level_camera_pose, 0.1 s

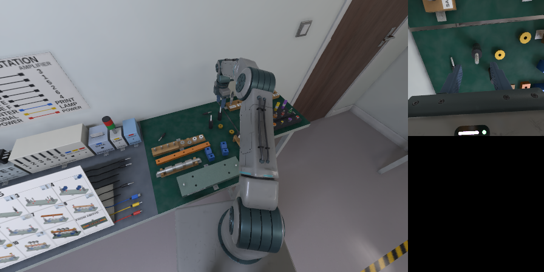R 99 632 753, 0 100 0, 37 0 -93, 50. Base. Head -9 52. Camera 771, 0 78 62, 100 0 0
R525658438500600500537500407050 B500500500 E500500

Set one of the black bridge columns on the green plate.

R525660438500600500537500407050 E501500
